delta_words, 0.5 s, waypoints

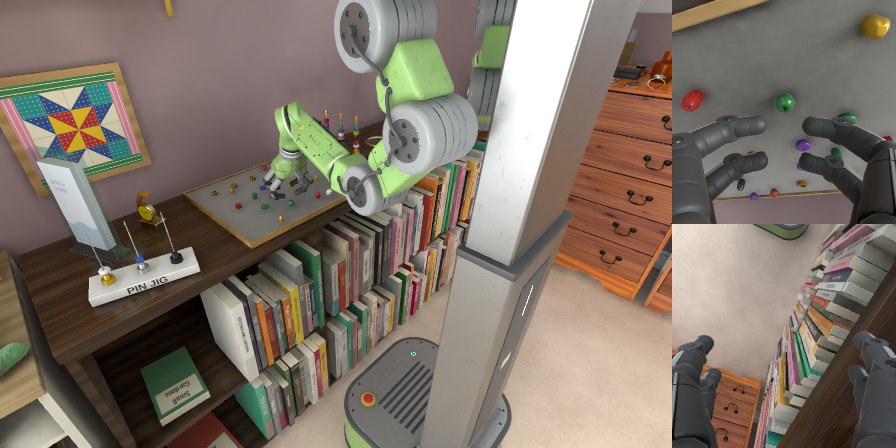R 470 463 1226, 0 100 0, -93 0 37, 126, tips 18 -74 147, 18 74 147, -18 74 147, -18 -74 147. L -156 504 937, -19 93 32, -87 -1 -48, 28, tips 18 22 130, 18 -22 131, -18 -22 131, -18 22 130. Base. Camera 549, -2 55 83, 100 3 0

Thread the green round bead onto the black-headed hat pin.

R left 1 up 1 near 1 L right 1 down 28 near 1 tipaway 0 open 1t500500500i500501500m500501500r500500500 B500500500
